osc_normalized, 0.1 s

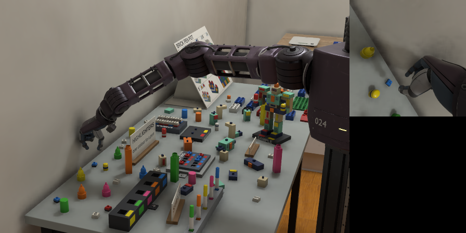R 385 -674 846, -21 -19 -96, 67 -75 0, 15, tips 13 20 104, 13 59 106, 5 36 62, -8 34 56, -18 33 50. Base. Camera 1171 676 1519, -60 -72 -35, -77 64 1

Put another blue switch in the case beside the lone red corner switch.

[0.002, 0.007, -0.029, 0.081, -0.089, 0.007, 0.63, 0.000, 0.000, 0.000, 0.000, 0.000, 0.000, 0.000, 0.000, 0.000, 0.000, 0.000, 0.000, 0.000, 0.000, 0.000, 0.000, 0.000, 0.000]
